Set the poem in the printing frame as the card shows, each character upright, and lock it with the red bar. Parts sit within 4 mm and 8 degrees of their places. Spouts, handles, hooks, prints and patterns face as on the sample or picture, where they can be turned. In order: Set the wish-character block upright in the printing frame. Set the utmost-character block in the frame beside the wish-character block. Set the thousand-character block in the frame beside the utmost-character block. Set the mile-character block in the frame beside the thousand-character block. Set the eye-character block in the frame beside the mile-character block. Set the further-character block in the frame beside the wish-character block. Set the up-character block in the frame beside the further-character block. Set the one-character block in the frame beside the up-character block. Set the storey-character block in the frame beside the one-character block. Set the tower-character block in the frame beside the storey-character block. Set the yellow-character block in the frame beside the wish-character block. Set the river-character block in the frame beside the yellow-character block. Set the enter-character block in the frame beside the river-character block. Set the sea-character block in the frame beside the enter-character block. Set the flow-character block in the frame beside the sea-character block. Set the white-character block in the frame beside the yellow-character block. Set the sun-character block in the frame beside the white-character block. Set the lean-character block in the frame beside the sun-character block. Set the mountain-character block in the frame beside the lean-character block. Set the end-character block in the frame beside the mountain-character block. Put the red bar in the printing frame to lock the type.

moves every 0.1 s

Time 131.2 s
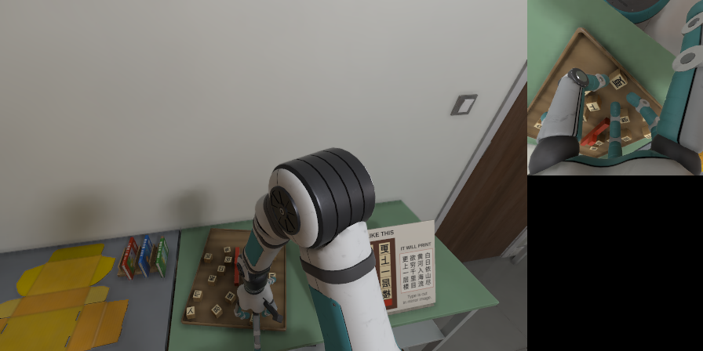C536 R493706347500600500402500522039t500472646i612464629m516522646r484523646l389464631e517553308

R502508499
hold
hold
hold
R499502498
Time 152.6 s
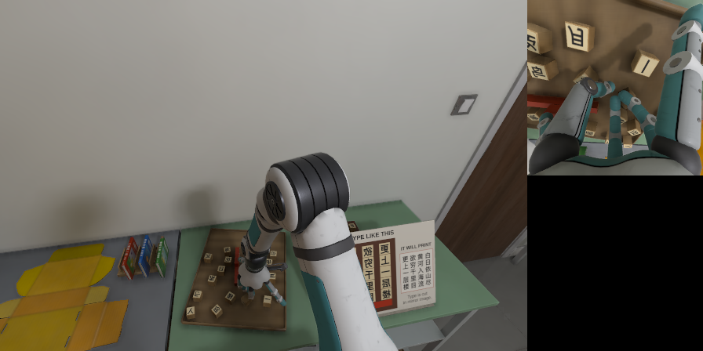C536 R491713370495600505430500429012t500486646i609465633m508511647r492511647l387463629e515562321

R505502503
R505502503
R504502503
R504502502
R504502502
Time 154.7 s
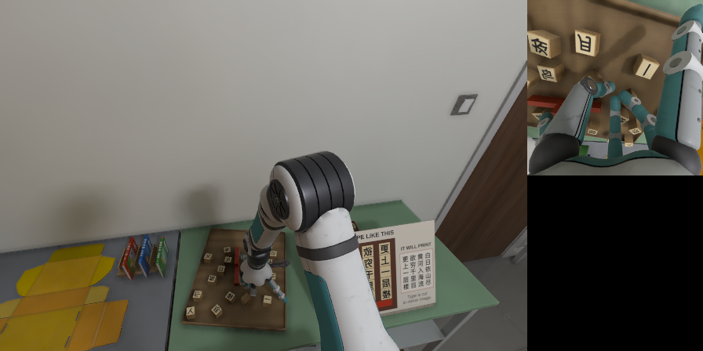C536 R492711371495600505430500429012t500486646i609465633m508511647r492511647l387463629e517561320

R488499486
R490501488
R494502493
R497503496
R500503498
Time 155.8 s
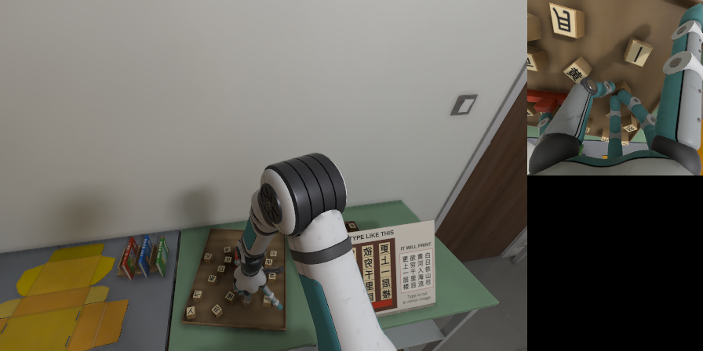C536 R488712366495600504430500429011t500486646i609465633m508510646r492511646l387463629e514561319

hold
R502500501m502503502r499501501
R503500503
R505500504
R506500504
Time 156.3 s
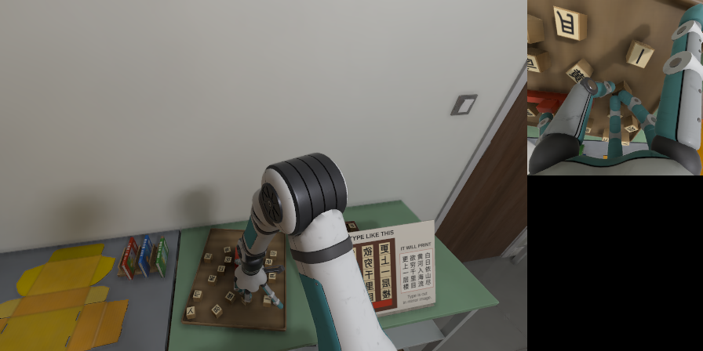C536 R488712367495600504430500429012t500486646i609465633m508511646r492511647l387463629e514561319

R506501505
R506502505m502502502
R506503504m502503502
R506503504
R506503503
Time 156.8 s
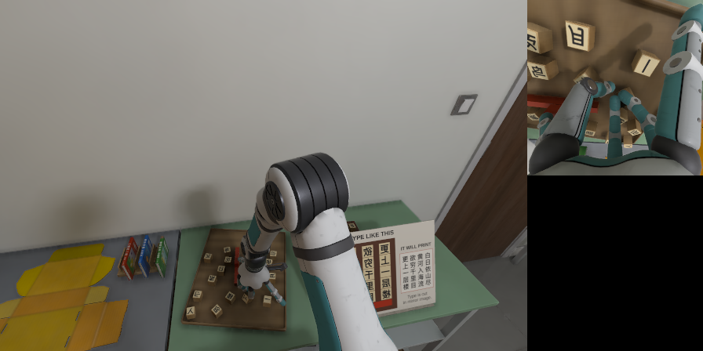C536 R490713370495600504430500429011t500486646i609465633m508510646r492511646l387463629e515562321

R506503503
R505503503
R504503503
R504503502r501500500
R504502502m500501500
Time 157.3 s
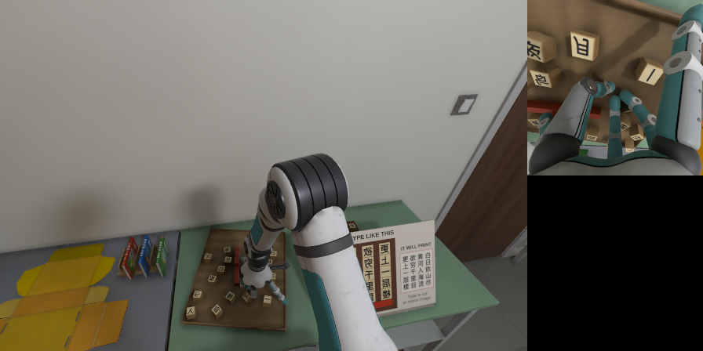C536 R493715372495600504430500429014t500486646i609465633m509513648r491512647l387463629e516563323

R503502501m499499499
R503501501m499498499
R503500502
R504499502
R505497503
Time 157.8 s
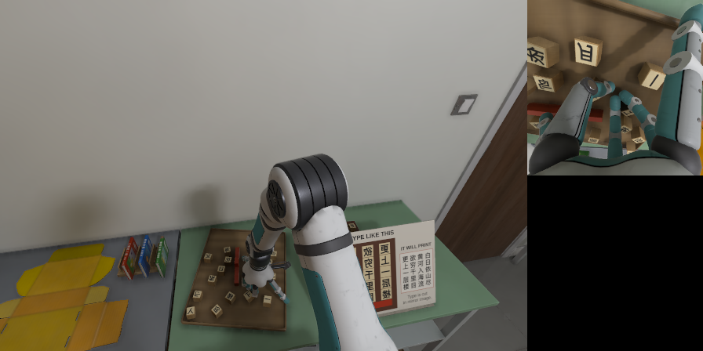C536 R494716373495600504430500429012t500486646i609465633m509512647r492511647l387463629e516564324

R505495503
R503490501
R501487499
R500490499
hold
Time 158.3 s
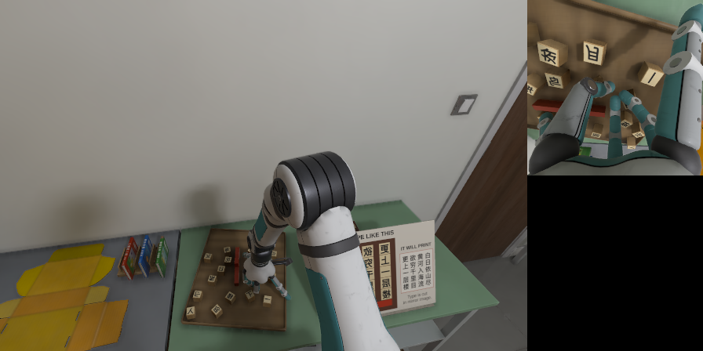C536 R495711374495600505430500429012t500486646i609465633m509511647r492511647l387463629e518562322

hold
hold
R500499499498500498500t500498500m501501500r499501500
R500499499495500495500t500495500m503504500r497504500
R498498497496502496500t500492500m505507500r495507500
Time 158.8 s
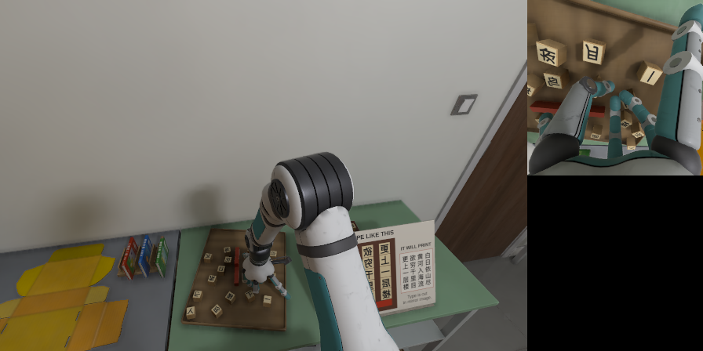C536 R495711374499600501430500429015t500484646i609465633m509512647r491512647l387463629e517563323

R495496495499506499500t500490500m506509500r493509500
R491494490500510500500t500491500m506508500r494508500
R487494486500513500500
R487495487500513500500m502503500
R490496490500511500500
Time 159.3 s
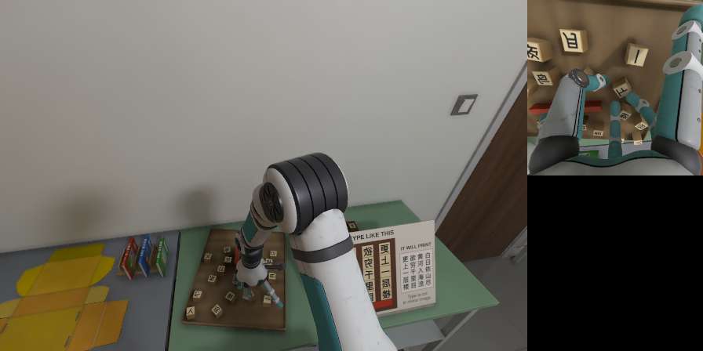C536 R489709369500600500418500442038t500473646i609465633m516522647r484522647l387463629e514561319

R495497494
R499498497500502501500
hold
hold
hold
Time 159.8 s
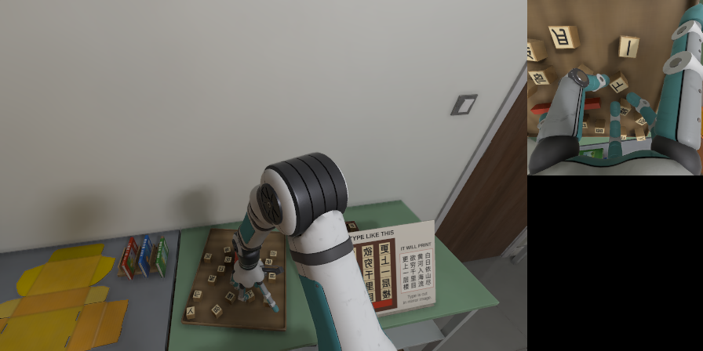C536 R488709367500600500415500447039t500472646i609465633m516522647r484522647l387463629e514560318

R501502498500501500500
R501505496
R500508495500501500500
R500510496500501500500
R500510498
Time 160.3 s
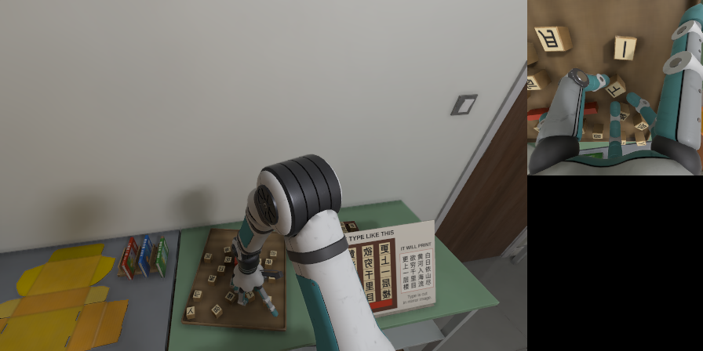C536 R487713366500600500414500449039t500472646i609465633m516522647r484522647l387463629e512562320

R501508499t500501500m499499500r501498500
R501505499t500505500m497496500r503496500
R501502499r503496500
Rt500505500m497496500r503495500
Rt500501500i503499497m499499500r501498500l500500501
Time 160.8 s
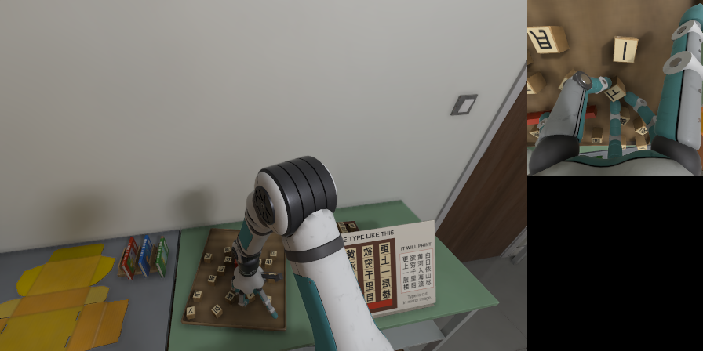C536 R487715366500600500414500449029t500478647i609465633m513519647r487518647l387463629e511564321

Rm499499499r501499499l502501502
Rt500501499i502499498r501499499
hold
hold
Rt500503499m499498500r501498499
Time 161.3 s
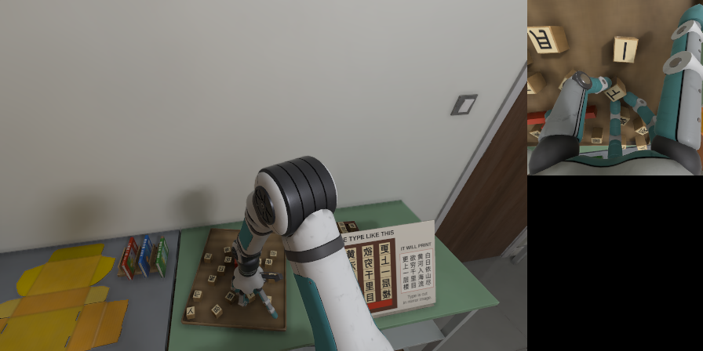C536 R487715366500600500414500449028t500478646i609465633m513518646r487518647l393465634e511564321

Ri501500499r501497499l498499498
R501497499t500503499i499500500l499499499
R501494499i499500501m499498499
R501489500t500503499l499500499
R501484500i501500499l499500499
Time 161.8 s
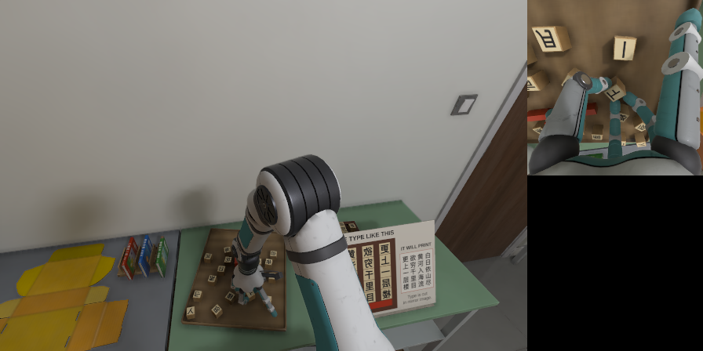C536 R487712366500600500414500449027t500478646i606465635m512517646r487517646l395466636e512562320

R501481499
R501482499
R501486500i498501501m499498499l498499498
R501491500
Ri496501503
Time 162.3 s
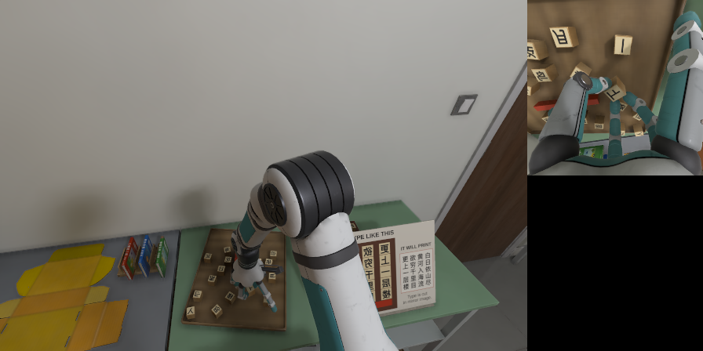C536 R487705366500600500414500449027t500478646i604466636m512517646r487517646l397466638e515558315

hold
R501499499
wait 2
R502498500500501500500
R504495502500503500500
R509490506500508500500
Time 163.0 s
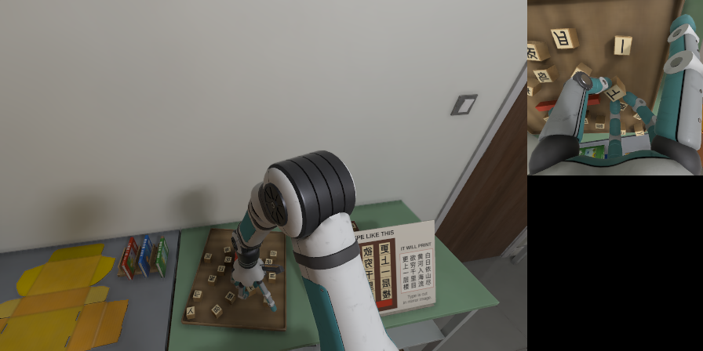C536 R488705366500600500414500450027t500478646i602467638m512517646r487517646l398467638e515558315

R516486510500514500500
R524483517500523500500
R531484522500530500500
R537488526500535500500
R540493528500538500500
